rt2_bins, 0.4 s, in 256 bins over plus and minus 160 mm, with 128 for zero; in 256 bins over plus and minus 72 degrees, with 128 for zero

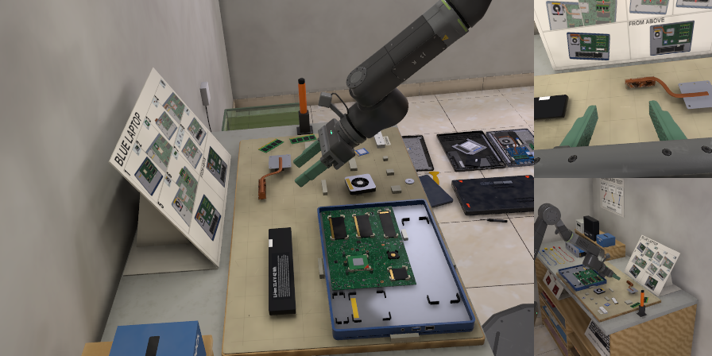R 648 265 93, 69 36 -62, 44 -90 -2, 68. Base. Camera 226 1138 724, 42 -72 -55, -89 -44 -10

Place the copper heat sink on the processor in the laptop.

0 185 72 121 127 127 128 98 128 128 128
